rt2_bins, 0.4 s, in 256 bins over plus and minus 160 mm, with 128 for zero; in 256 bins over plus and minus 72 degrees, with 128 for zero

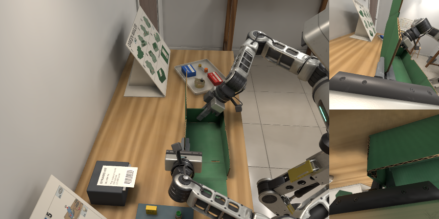R 513 -109 895, 57 2 -82, -3 100 0, 9. L 560 102 959, 1 -99 -16, -100 -1 0, 3. Base. Camera 523 795 1688, 11 -76 -64, -99 -12 -3

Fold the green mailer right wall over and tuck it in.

0 114 130 124 123 128 127 235 123 129 128 128 128 128 213 128 128 128
